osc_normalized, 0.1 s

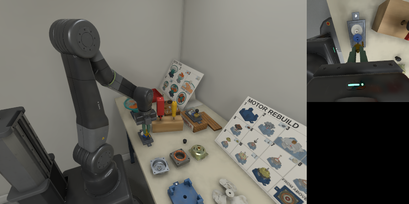R 326 128 80, 0 0 -100, 100 3 0, 11. Base. Camera 146 -472 649, 30 80 -52, 93 -37 -2

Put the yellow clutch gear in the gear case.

[0.006, 0.004, -0.020, 0.000, 0.000, 0.000, 1.00, 0.000, 0.000, 0.000]
